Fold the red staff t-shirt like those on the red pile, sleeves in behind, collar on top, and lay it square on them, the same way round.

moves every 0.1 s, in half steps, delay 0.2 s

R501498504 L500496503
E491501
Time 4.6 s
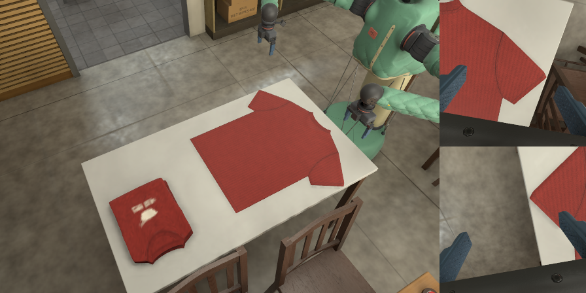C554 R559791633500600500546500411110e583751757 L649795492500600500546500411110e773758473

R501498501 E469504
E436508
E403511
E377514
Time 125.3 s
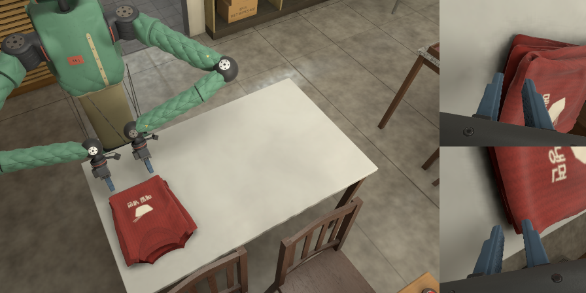C554 R371834440524588459543452424024e241752429 L412834464524588459543452424024e503747548

R508436488525500514500 L506438487525500514500
R510446482521500513500 L510444482521500513500
R510456482518500510500e523470493 L509456484518500510500
R505474491511500506500 L506474489511500506500
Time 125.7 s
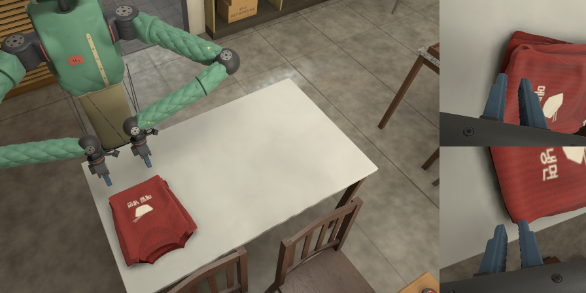C554 R372821438515596475547470417016e243743427 L413821462515596474547471417016e504739549

R501488498503500503500 L501488498504500501497
R499498504 L499496504500500500497
R499496502500500500500 L499496504500500500497
L499498502
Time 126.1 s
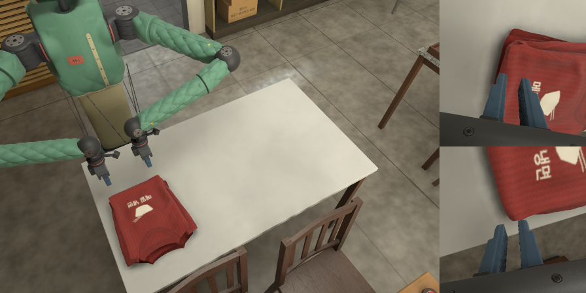C554 R373817436511598481548478415016e244740427 L414817460511598481548478415016e503736549

R499498502
hold
hold
hold
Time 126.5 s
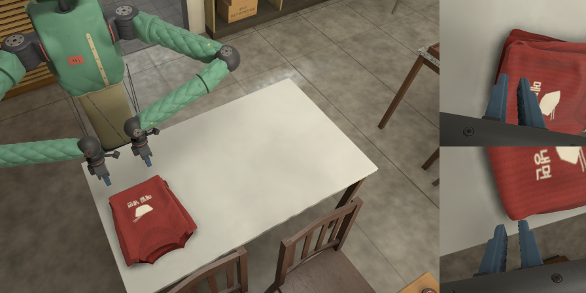C554 R373817436511598481548478415016e244740427 L414817460511598481548478415013e503736549

hold
R498496499 L504498501500500500503
R498496493500500500504 L511498499500500500507
R495496484502500501500 L520498496502500501500
R493496475504500501511 L530496493503498503510
R491496463503500503500 L540496486503500503500
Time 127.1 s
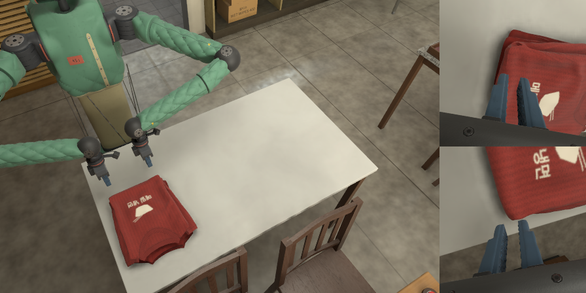C554 R372817435511598481548478415018e243740427 L416817459511598481548478415020e504736550

R492498453503500503509 L550498482504500501510e505496510
R495498444505500504500 L559498475506500502500
R496496436507500504510 L563498468505500504509
R500498429505500504500 L567502461505500504500
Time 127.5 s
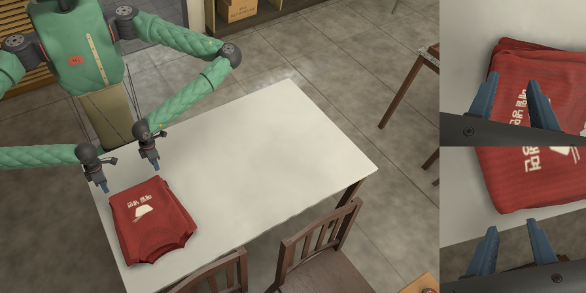C554 R371817427509598484549481415036e242740427 L424817456510598484548481415036e506736553

R504498428505500504509 L566504458505500504510
R508498423506500502500 L566504452507500504500e490506480
R512498422506500502510 L563506447507500504509e488506473
R517500421505500504500e552504489 L561508442506500502500e483510463
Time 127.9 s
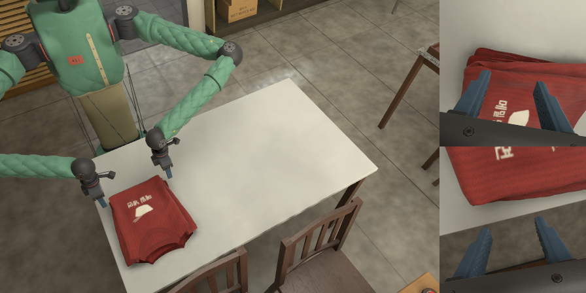C554 R371817410506599490549488414055e244739427 L440818446506599490549488414055e506736554

R522504419507500504505 L560510437506500502506e477520455
R529496411505500504500 L560506431505500504500e472516449
R529504417505500504500 L557516432505498504500e468522443
R531500422503500503500 L551512434504500501500
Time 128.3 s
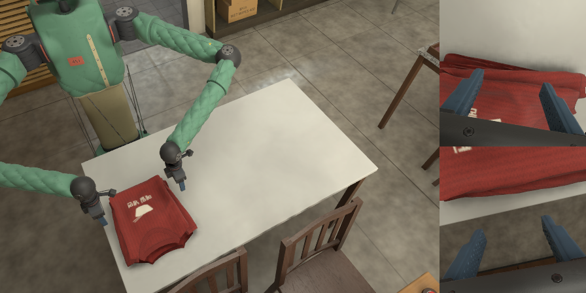C554 R375817394504600494550493413070e251739425 L452820435504600494549493413070e504737550

R529502429503500503500 L542514440504500501500
R525500443 L535508450
R520500456502500501500 L526508460502500501500
R513500473 L515502473
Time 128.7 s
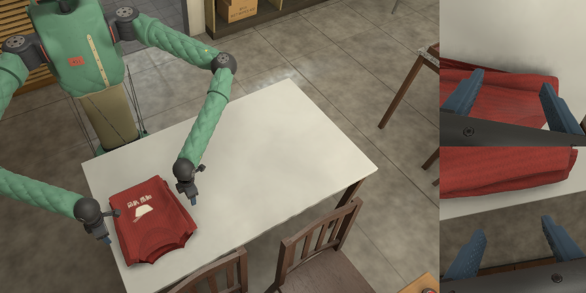C554 R382819374501600499550499413070e267741423 L464824418501600499550499413070e497741538

R507498483 L507500483500500500500
R504498495
R500496500 L500498500
L499498502
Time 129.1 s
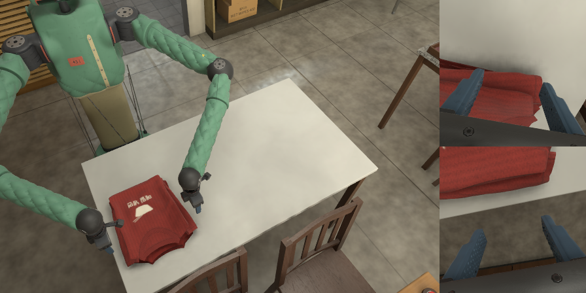C554 R385819368500600500550500413070e271742423 L468825413500600500549500413070e495742535

hold
hold
hold
R500498500
hold
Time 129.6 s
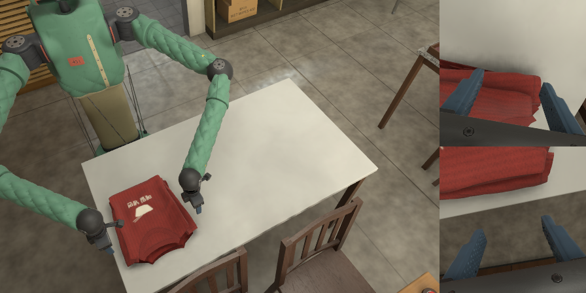C554 R385819368501600500550500413070e271742423 L468826413500600500550500413070e495742535

hold
hold
R497504501503500497500 L501502504499500504500
R496512501505500491505 L503508505495500509505e494522494
R494526500509500484500 L504520506491500516500e500534506
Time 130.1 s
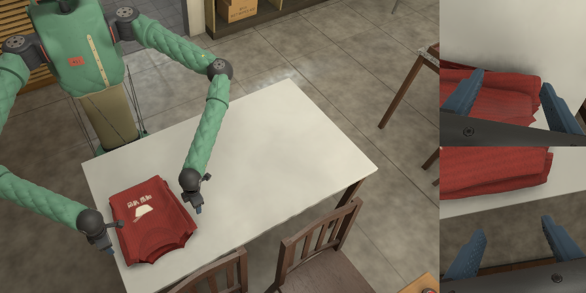C554 R385820368501600500550500413070e271742423 L468826413500600500549500413070e495743535

R491534501514500477509 L506526506486500523509e507544519
R491546501515500473500 L506536508485500527500
R494544500516500471504 L504534506483500528504
R496544501516500471500 L502534507483500528500
